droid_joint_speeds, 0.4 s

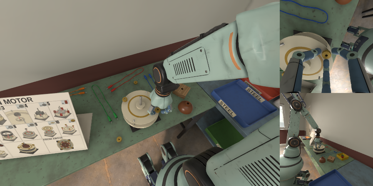R joints 2 -11 141 1 39 -166, 249 -11 107, 0 0 -100, -95 30 0, 33, tips 0 -24 147, 21 12 147, -21 12 146. Torso joints 163. Base. Head -25 55. Camera 46 179 623, 52 -24 -82, -42 -91 0

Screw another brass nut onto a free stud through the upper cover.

[0.00, 0.00, 0.00, 0.00, 0.00, 0.03, 0.88, 0.000, 0.016, 0.000, -0.010, -0.006, 0.000, 0.012, -0.006, 0.000, 0.000, 0.000, 0.000, 0.000, 0.00, 0.00]
